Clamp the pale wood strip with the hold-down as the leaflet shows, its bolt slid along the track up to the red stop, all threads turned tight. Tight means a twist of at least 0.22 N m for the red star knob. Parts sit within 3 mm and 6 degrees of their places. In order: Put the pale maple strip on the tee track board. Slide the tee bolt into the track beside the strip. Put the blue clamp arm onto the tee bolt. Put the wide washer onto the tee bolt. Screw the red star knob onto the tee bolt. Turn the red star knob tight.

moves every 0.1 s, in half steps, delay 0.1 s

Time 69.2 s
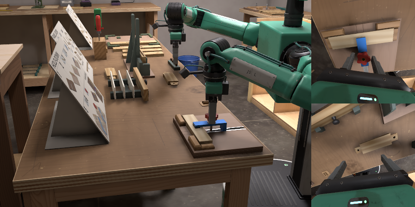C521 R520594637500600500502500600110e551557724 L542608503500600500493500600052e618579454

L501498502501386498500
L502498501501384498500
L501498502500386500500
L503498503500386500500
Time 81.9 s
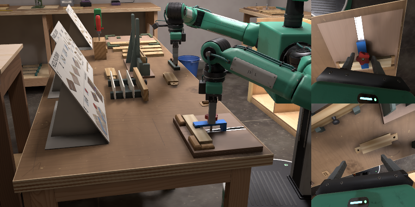C521 R520594637500600500502500600110e551557724 L542609503500600500495500400052e618579454

L501498502501384498500
L502496501501386498500
L502496501500386500500
L503498503500386500500
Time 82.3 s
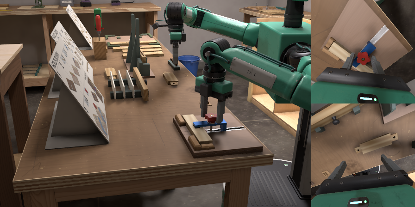C521 R520594637500600500502500600110e551557724 L542608503500600500580500440052e618579454

L503498503501386498500
L502498501501384498500
L502498501501384498500
L501498502500384500500e496496501
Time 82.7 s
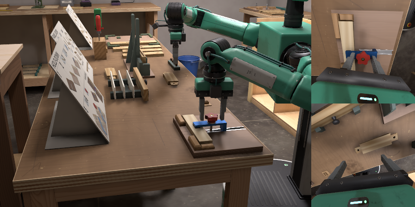C521 R520594637500600500502500600110e551557724 L542609503500600500597500523052e618579454

L501496502500386500500
L501496502501386498500
L502498501501386498500
L502498501501384498500
